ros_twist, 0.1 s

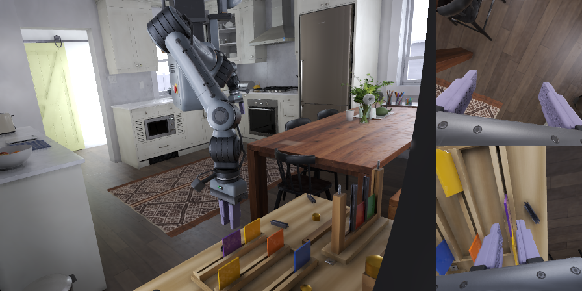R -74 -657 114, 0 0 -100, -42 91 0, 24. L 347 388 219, 10 -9 -99, -79 -61 -2, 94. Base. Camera -281 -1336 520, 26 93 -26, 95 -29 -8

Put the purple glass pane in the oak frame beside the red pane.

right_twist: {linear: {x: 0.000, y: 0.000, z: 0.000}, angular: {x: 0.00, y: 0.00, z: 0.00}}
right_gripper: {position: 0.024}
left_twist: {linear: {x: 0.000, y: 0.000, z: 0.000}, angular: {x: 0.00, y: 0.00, z: 0.00}}
left_gripper: {position: 0.094}
cmd_vel: {linear: {x: 0.000, y: 0.000}, angular: {z: 0.00}}
